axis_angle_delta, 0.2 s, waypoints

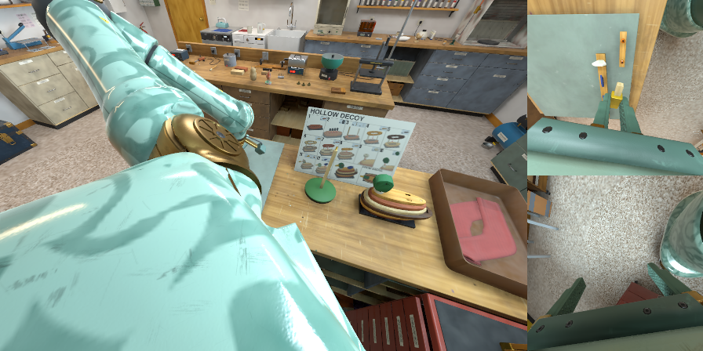R 16 -340 734, -37 -26 -89, 9 94 -31, 110. L 105 517 1050, -17 20 -96, -76 -65 0, 17. Base. Head 69 48. Camera 61 73 1483, 24 62 -75, 93 -36 0

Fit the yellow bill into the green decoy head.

right position: 0.0 0.0 0.0
left position: 5.4 -3.3 1.4; rotation: -0.12 -0.29 0.95 1.6; gripper: 0.0
base: 0.0 0.0 0.0
